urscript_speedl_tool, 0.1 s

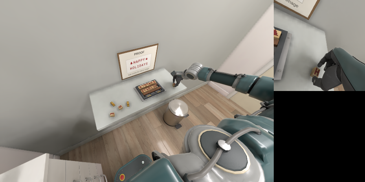R 293 506 502, 1 100 0, -3 0 100, 17, tips 15 25 124, 15 70 125, 6 44 74, -10 40 66, -21 39 59. Camera 1385, 0 77 64, 100 0 0

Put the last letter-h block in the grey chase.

speedl(in_tool([0.003, 0.002, 0.005, 0.00, 0.00, 0.00]), a=5)
rq_move(211)
set_thumb([0.000, 0.000, 0.000])
set_index([0.000, 0.000, 0.000])
set_middle([0.000, 0.000, 0.000])
set_ring([0.000, 0.000, 0.000])
set_little([0.000, 0.000, 0.000])
